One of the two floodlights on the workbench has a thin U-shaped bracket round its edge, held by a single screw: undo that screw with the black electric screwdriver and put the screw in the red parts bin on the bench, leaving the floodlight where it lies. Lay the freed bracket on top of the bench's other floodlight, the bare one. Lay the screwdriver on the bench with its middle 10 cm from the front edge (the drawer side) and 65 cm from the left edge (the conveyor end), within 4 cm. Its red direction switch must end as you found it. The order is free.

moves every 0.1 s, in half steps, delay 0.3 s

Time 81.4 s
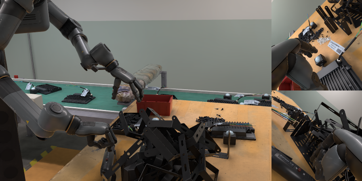C517 R471623494537593504592463509000t524544581i523547624m506544575r487540567e367546526 L484607579502600507404500529096t517513622i529394623m506393625r482393621e415540659

R482528512
R484530512
R490524508
R494520504
R498516502
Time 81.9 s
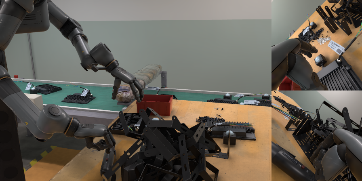C517 R469626495537593504592463509000t524544581i523547624m506544575r487540567e367547528 L484607579502600507404500529096t517513622i529394623m506393625r482393621e415540659

R500510500
hold
Ri500498499
hold
hold
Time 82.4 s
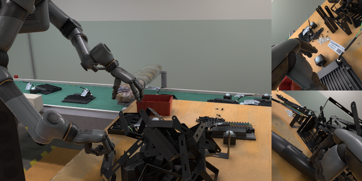C517 R468631496537593504592463509000t524544581i523547624m506544575r487540567e368549530 L484607579502600507404500529096t517513622i529394623m506393625r482393621e415540659

R498504500i500499500
R498506500i500500501
R498506500i500499500
R500506500i500500499
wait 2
R500508500i500501500
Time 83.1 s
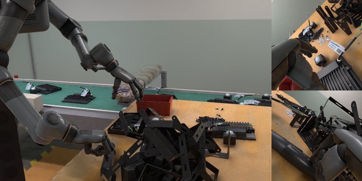C517 R468631496537593504592463509000t524544581i523547624m506544575r487540567e369549530 L484607580502600507404500529096t517513622i529394623m506393625r482393621e415540659

hold
R500508496i500502501
R500508492i500501500
R502508490
R502508488
R500508488i500502501
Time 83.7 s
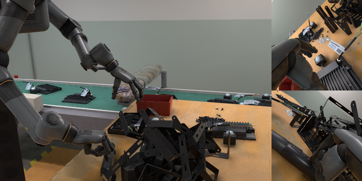C517 R468631496537593504592462509000t524543581i524548624m506544575r487540567e369549530 L484607580502600507404500529096t517513622i529394623m506393625r482393621e415540659

R500506492
R500490494
R500470496i500501500
R502456500i500499500
R500456500
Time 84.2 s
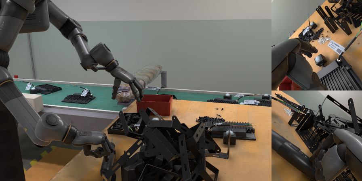C517 R468631494537593504592463509000t524543581i524548624m506544575r487540567e370549529 L484607580502600507404500529096t517513622i529394623m506393625r482393621e415540659

R500472502i500499500
R500490502
hold
hold
hold
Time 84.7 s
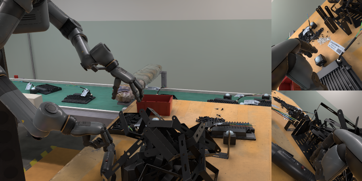C517 R468622493537593504592463509000t524544581i524548624m506544575r487540567e364544526 L484607579502600507404500529096t517513622i529394623m506393625r482393621e415540659

hold
R500498500e498490486
Re494476466
Re492470458
R498502498e494472460
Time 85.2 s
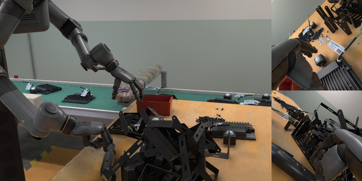C517 R468622493537593504592463509000t524544581i523547624m506544575r487540567e364544526 L484607579502600507404500529096t517513622i529394623m506393625r482393621e415540659

Re496472464
Re500474466
Re500474468
Re502476472
Re502478474
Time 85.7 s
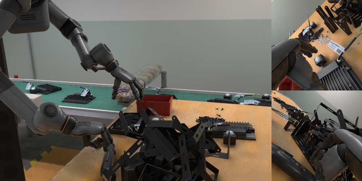C517 R468622493537593504592463509000t524544581i523547624m506544575r487540567e363538516 L484607579502600507404500529096t517513622i529394623m506393625r482393621e415540659

R500500500e504478474
Re504478474
Re506480476
Re506480478
Re508478478
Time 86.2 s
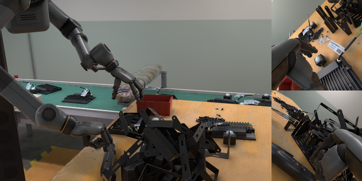C517 R468622493537593504592463509000t524544581i523547624m506544575r487540567e364531508 L484607579502600507404500529096t517513622i529394623m506393625r482393621e415540659

Re508478478
R500486512500504504500e492484494 L500500500
R502462532500508514500 L502498502e508492506
R504444548498508520500 L502496504500502500500e514486508
R504436552498508522500 L502496506e514484508
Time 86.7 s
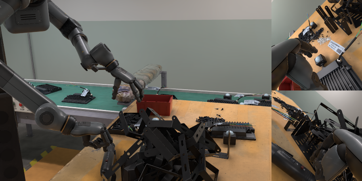C517 R468622493537593504592463509000t524544581i523547624m506544575r487540567e366526502 L484607579502600507404500529096t517513622i529394623m506393625r482393621e415540659

R504436550498510522500 Le512484508
R506440546498512522500 L502498504500502500500
R504454534500508516500 Le510488506
R502478516500504508500
hold
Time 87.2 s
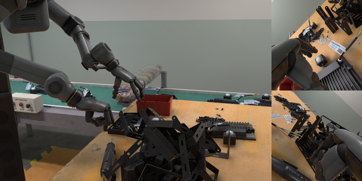C517 R468607506519598500598481501000t524544581i523547624m506544575r487540567e355528514 L485606580502600507405500530096t517513622i529394623m506393625r482393621e418537661

R500500500
hold
Rt500501502i500503501
Rt499499516i501516504m500501511r500499505
Rt496482537i503537505m500514534r500503526
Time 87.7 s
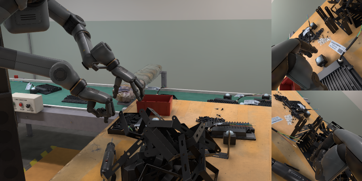C517 R468603509514599499599486498000t524544581i523547624m506544575r487540567e354531519 L485606580502600507405500531096t517513622i529394623m506393625r482393621e419535662

Rt494453540i504547501m500537546r498529550
Rt495449525i504541496m500557536r496557547
Rt497461505i503525495m500550516r495558527
Rt499481497m500525502r496541505
Rm500511499r498519498
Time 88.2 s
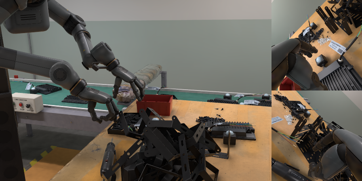C517 R468603509514599499599486498045t519516624i527589628m506566617r487552608e354530519 L485606580502600507405500531096t517513622i529394623m506393625r482393621e419535662

Rr499512497
Rr499510497 L502500500
Li500499500
Lt500505498i501493497m500497498r500499500
Lt500514493i502486492m500489494r499493496
